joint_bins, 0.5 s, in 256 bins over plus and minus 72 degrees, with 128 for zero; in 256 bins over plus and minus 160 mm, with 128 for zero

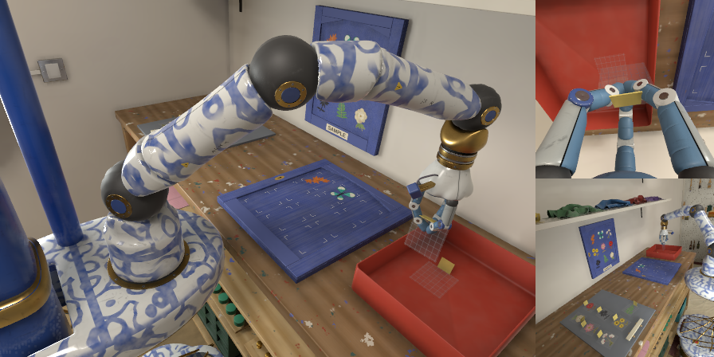R joints 49 43 29 69 -19 72 -76, 536 -305 152, 2 1 -100, 59 81 2, 0, tips 0 -7 145, 7 1 146, -6 5 146. Torso joints 494. Base. Camera -58 -546 593, 51 68 -53, 81 -58 3

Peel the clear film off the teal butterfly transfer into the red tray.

129 129 128 127 127 129 127 11 128 128 128 128 128 128 128 128 127 128 128 128 128
